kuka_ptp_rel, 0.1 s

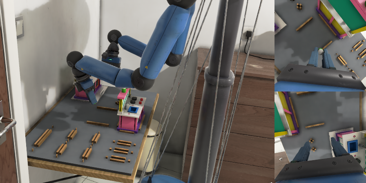R joints -5 -2 113 10 -106 98, 425 -150 923, 6 18 -98, 100 -1 6, 70. L joints -12 13 88 18 -113 57, 442 73 896, -29 -24 -93, -64 77 0, 18. Torso joints 763. Base. Camera 36 1354 1536, 14 -91 -40, -98 -18 7

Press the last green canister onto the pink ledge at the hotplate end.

L: PTP_REL {A1 -1.33, A2 -0.91, A3 2.60, A4 1.25, A5 0.15, A6 5.89}
L: GRIP(0.3)
